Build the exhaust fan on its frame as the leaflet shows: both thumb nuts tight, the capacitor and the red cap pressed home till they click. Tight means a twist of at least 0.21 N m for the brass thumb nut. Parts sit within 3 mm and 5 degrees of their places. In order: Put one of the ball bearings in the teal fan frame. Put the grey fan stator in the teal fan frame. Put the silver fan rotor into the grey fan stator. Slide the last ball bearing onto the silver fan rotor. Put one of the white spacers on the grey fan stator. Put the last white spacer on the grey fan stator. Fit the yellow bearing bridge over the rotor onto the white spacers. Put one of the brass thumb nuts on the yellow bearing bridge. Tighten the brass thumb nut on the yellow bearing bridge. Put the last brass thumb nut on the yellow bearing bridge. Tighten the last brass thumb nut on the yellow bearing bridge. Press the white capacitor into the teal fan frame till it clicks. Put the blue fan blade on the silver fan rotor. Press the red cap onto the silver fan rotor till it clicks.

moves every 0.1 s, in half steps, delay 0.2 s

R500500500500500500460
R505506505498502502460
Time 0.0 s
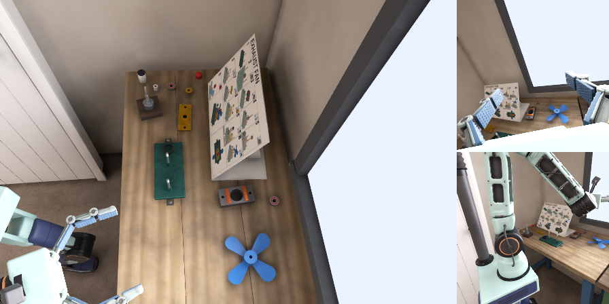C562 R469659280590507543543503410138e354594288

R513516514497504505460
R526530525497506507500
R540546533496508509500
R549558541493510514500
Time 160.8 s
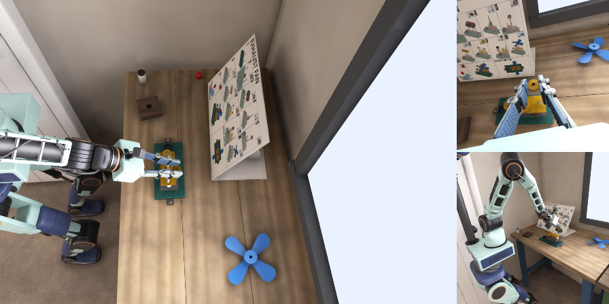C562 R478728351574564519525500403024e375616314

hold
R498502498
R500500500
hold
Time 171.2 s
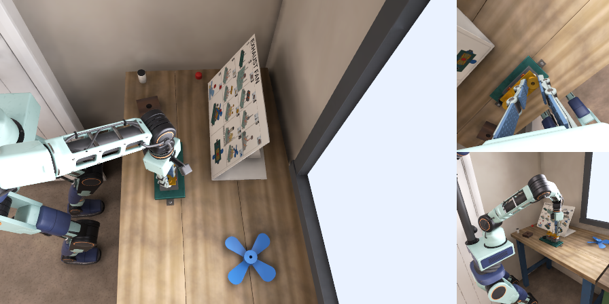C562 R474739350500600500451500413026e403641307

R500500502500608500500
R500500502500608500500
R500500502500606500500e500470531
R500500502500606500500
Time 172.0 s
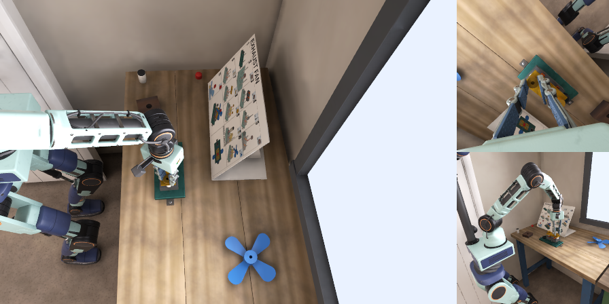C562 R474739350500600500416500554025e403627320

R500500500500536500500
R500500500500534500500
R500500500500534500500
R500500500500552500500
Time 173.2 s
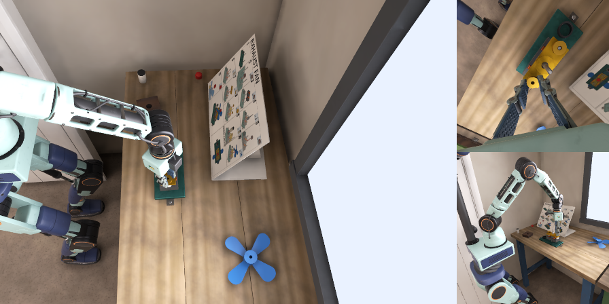C562 R474739350500600500562500578025e404618335

R500500502500606500500
R500500502500608500500
R500500502500608500500
R500500502500606500500e502494530
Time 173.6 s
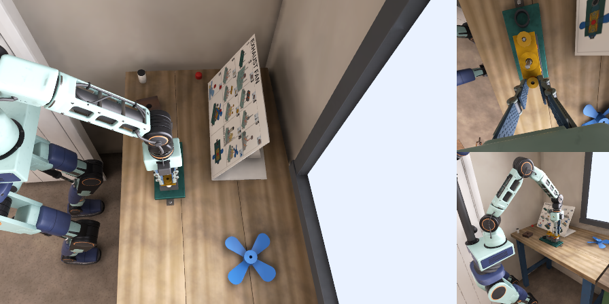C562 R474739350500600500600500497025e405615345

R500500502500610500500
R502500502500610500500
R502500502500606500500
R502500502500596500500e503496524
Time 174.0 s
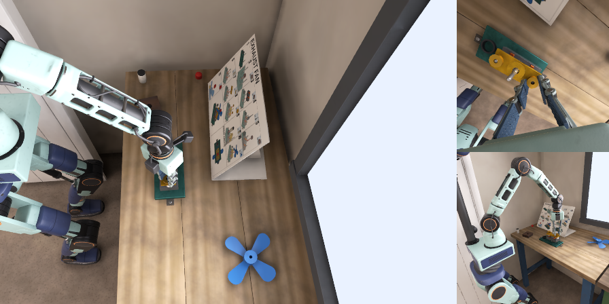C562 R474739350500600500566500425025e406614352

R502500502500576500500
R502500502500548498500e503498526
R502498502500522498500
hold
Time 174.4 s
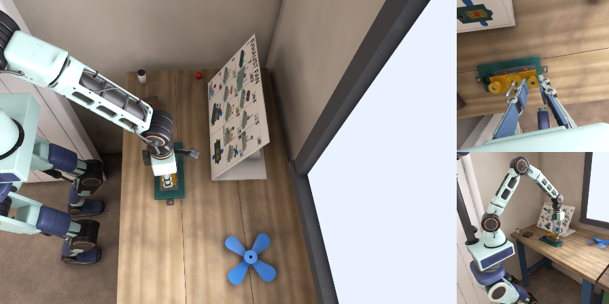C562 R474739350500600500517500401025e406613356

hold
R502498502500498500508
hold
R502500500
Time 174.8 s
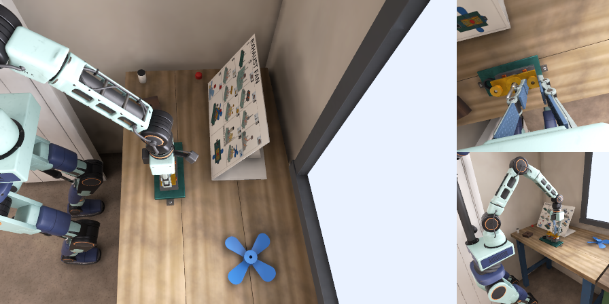C562 R474739350500600500511500401025e406613358

hold
R500502500500494500500
R498500500500474500500
R498500500500448500500
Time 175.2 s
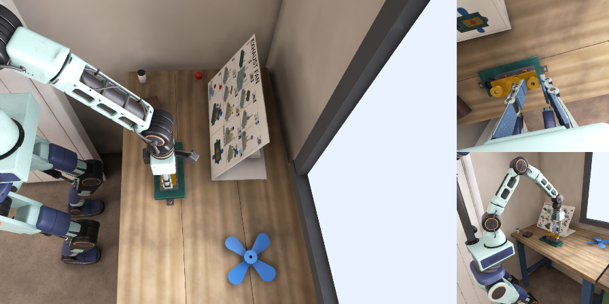C562 R475739350501600500513500401033e407613358

R500500498500422500500
R500500500500400500500
R500500500500394500500
R500500500500392500500e497504466
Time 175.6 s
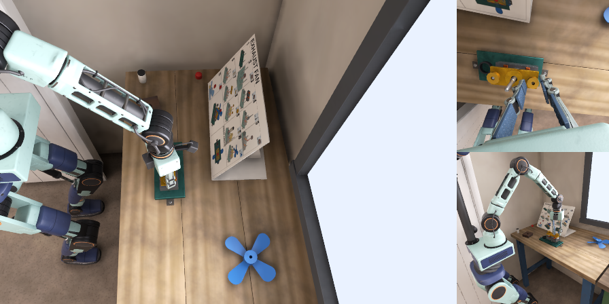C562 R474739350500600500564500423033e406613354

R500500500500390500500
R502500498500392500500
R500500500500392500500e497508466
R500500500500392500500
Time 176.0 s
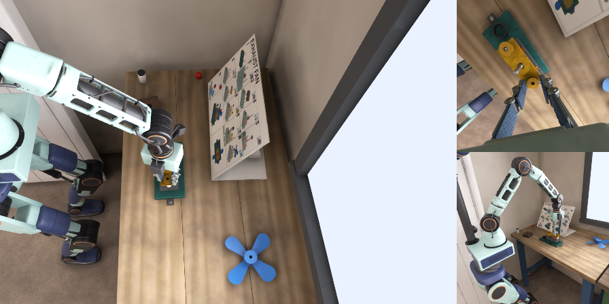C562 R474739350500600500599500484033e405614349

R500500500500394500500
R500500500500392500500e496512464
R500502500500390500500
R500502498500390500500
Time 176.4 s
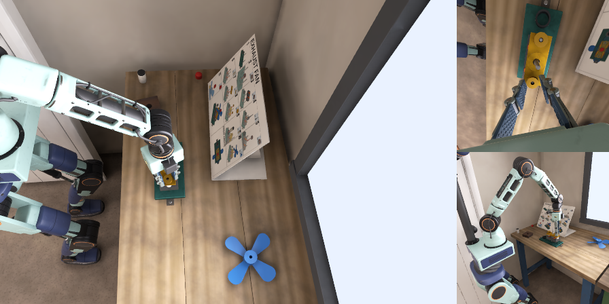C562 R474738350501600500579500561033e405615342

R500500500500392500500
R500500502500392500500e498518460
R500500500500392500500
R500500500500392500500
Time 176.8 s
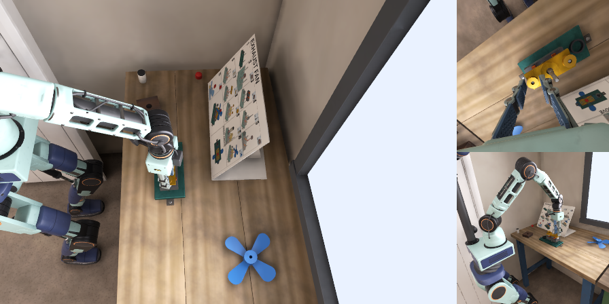C562 R474739350501600500508500600033e404618335

R500500500500392500500e498522464
R500500500498390500500
R500502500498394500500e500526463
R500500502500394500500
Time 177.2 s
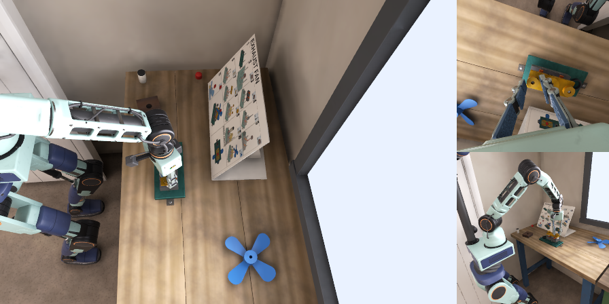C562 R474739350501600500424501565033e403624324

R500500498500392500500
R500500498500392500500e499530465
R498502502500392500500
R500502500500392500500
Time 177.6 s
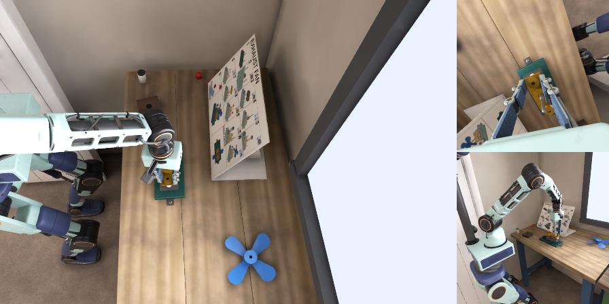C562 R474739350501600500400501499033e403628318

R500500500498390500500e502534469
R500500500498392500500
R500500500500392500500
R500500502500390500500e501536473
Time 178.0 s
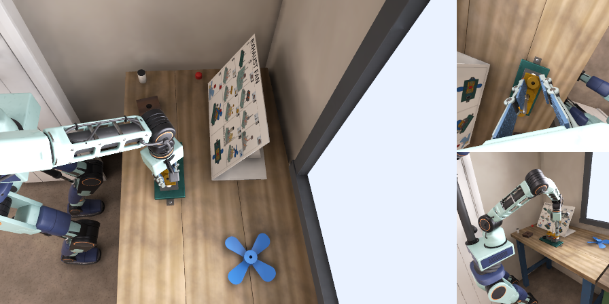C562 R474739350500600500441500420033e403637310

R500500500500394500500
R500502500500396500500
R500500500500412500500e503528483
R500500500498434500500
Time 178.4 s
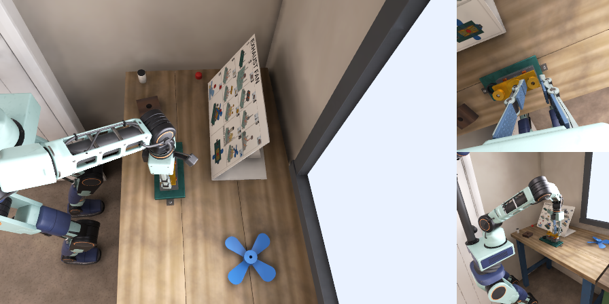C562 R474739350501600500508500400033e403643305

R500500500500464500500
hold
hold
hold
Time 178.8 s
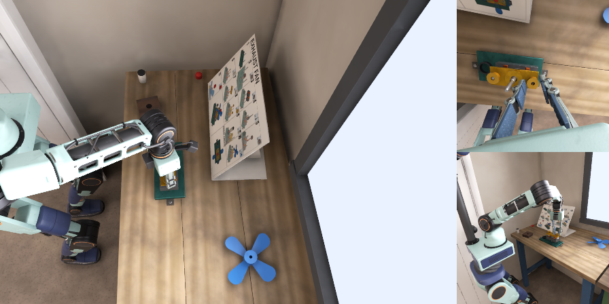C562 R474739350500600500548500412033e403647303

R500500500500500500490
hold
hold
hold
R500500500500514500500
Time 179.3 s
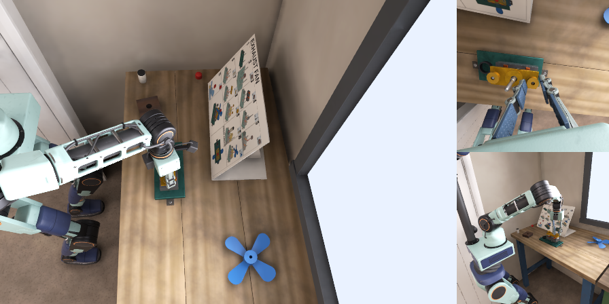C562 R474739350500600500548500412028e403647303

R500500500500538500496
R500500500500566500500e500482510
R500502500500590500500
R500502500500602500500
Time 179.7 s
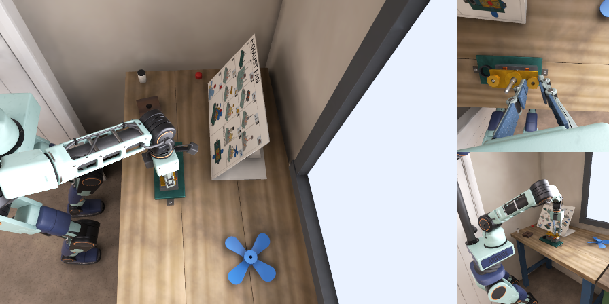C562 R474739350501600500536500407027e403645304

R500502500500608500500e499470523
R500500500500608500500
R500500502500610500500
R500500502500610500500e501470526
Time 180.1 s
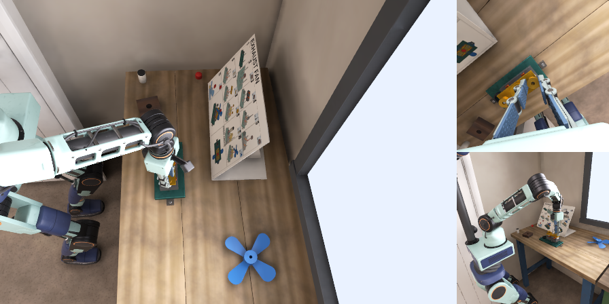C562 R474739350501600500454500411027e403637309

R500500502500606500500
R500500502502608500500
R500500502500608500500
R500500502500608500500e503474532
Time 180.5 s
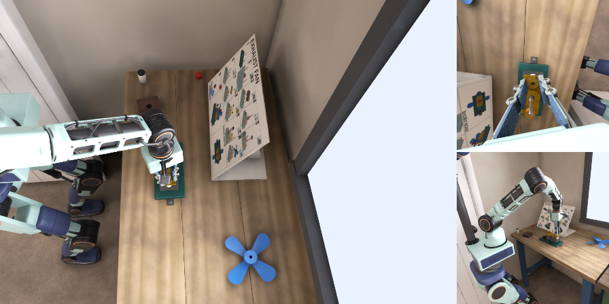C562 R474739350501600500406500465027e403632314

R500500502500608500500
R500500502502610500500
R500500502500608500500
R500500502500608500500e503480534
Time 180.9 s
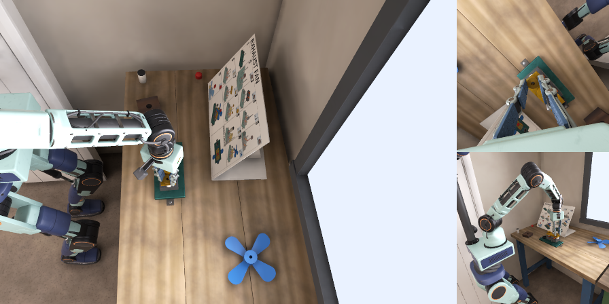C562 R474739350500600500411501545027e403626321

R502500502500608500500
R502500502500592500500
R502500502500562500500
R502500500500544500500
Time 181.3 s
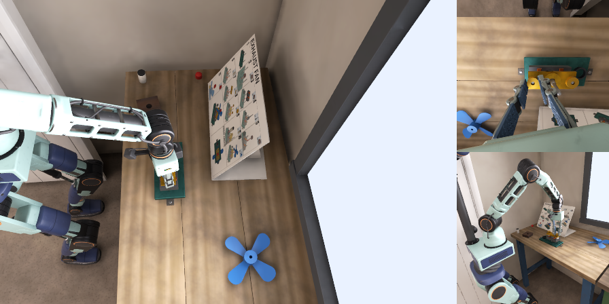C562 R474739350500600500473500596027e404621329

R502500500500536498500
R502500500500534498500
R502500500500536500500
R502500500500552500500e500496510
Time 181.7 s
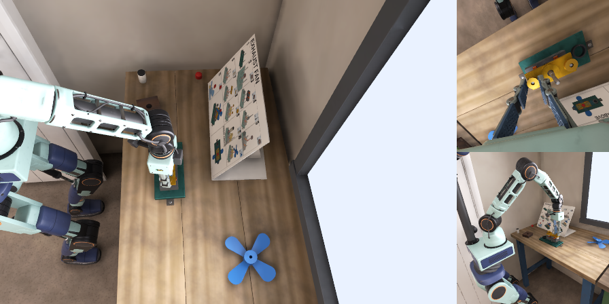C562 R474739350500600500512500599027e404619334

R502500500500580498500
R502500500500600498500
R502500500500608500500
R502500500500610500500e502490530
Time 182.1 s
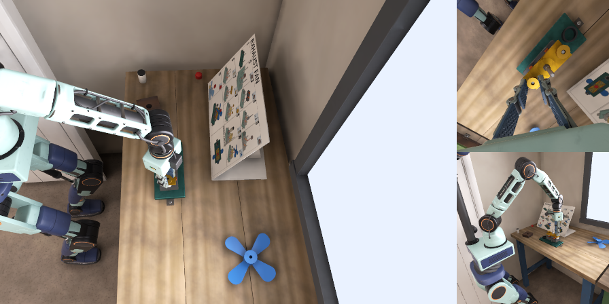C562 R474739350500600500553500585027e404617337

R502500500500608498500
R502500500500606498500
R500500500500608500500
R500500500500608500500
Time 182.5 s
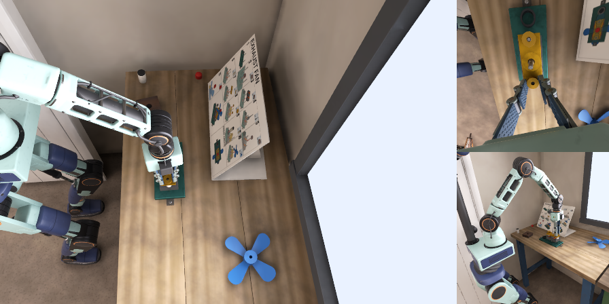C562 R474739350500600500598500518027e405615345

R500500500500606500500e502496528
R500500500498610500500
R500500500498610500500
R500500500500596500500e503498524
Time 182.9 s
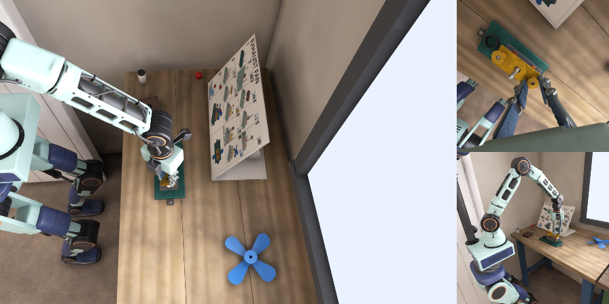C562 R474739350500600500581500441027e406614352

R500500500500576500500
R500500500500552500500e504498528
hold
R500500500500504500500
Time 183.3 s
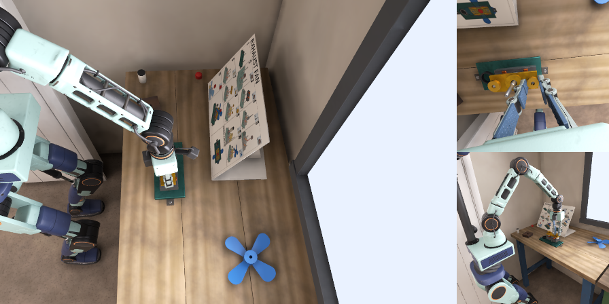C562 R474739350500600500521500402027e407613358

hold
hold
R500500500500500500510
R500500500500500500506
hold
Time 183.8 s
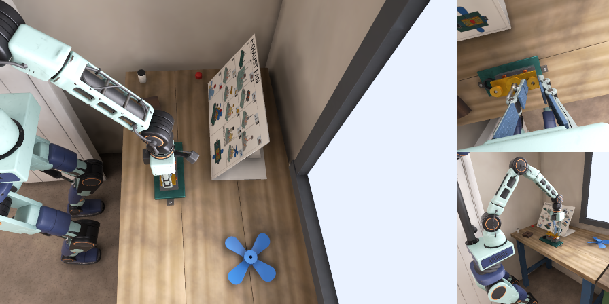C562 R474739350501600500512500401027e407613360

hold
R500500500500486500500
R500500500500462500500
R500500500500434500500
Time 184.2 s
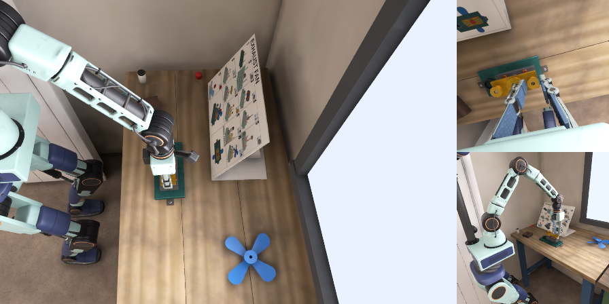C562 R474739350501600500511500401033e407613360

R500500500500410500500
R500500500500398500500
R500500500500394500500e495502466
R500500500500392500500
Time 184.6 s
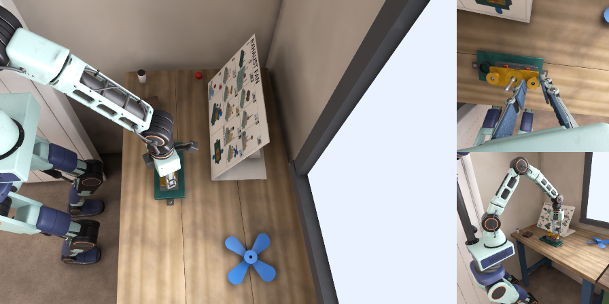C562 R474739350500600500556500417033e407613357

R500500500500390500500
R500500500500390500500
R500500500500392500500e496508464
R500502500500392500500
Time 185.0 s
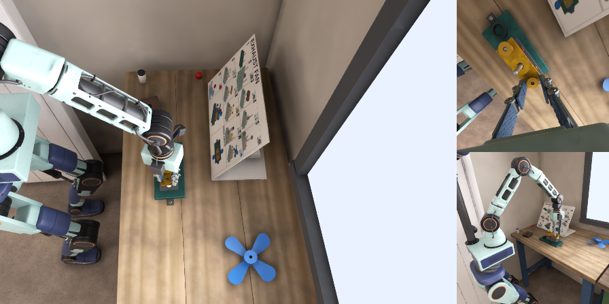C562 R474739350500600500599500484033e406614350

R500500500500392500500
R500500500500392500500
R500500500500392500500e496512462
R500502500500392500500
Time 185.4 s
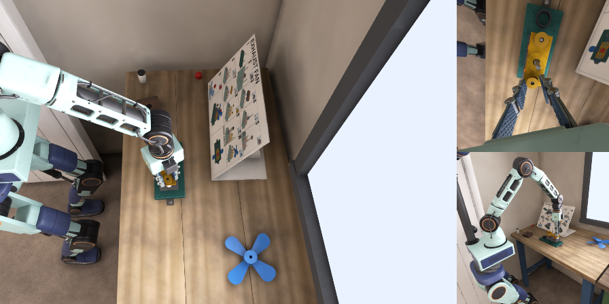C562 R474739350501600500578500562033e405615343

R500500498500392500500
R498500500500392500500
R500500500500392500500e498518462
R500500500498392500500
